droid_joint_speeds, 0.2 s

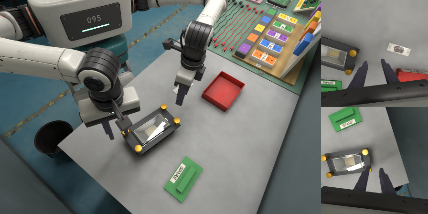R joints 119 18 -110 74 -61 89 60, 519 -97 114, 0 0 -100, -16 -99 0, 32. L joints 109 36 -97 92 -75 94 -90, 486 170 78, 1 0 -100, -56 83 0, 46. Torso joints 201. Base. Camera 763 -142 613, -43 34 -84, 53 85 7

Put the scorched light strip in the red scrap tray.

[-0.13, 0.18, 0.21, -0.21, -0.22, 0.25, -2.17, 0.75, 0.11, 0.66, -0.20, 0.78, -0.01, -0.17, 2.09, 0.64, 0.003, 0.000, 0.000, 0.00]
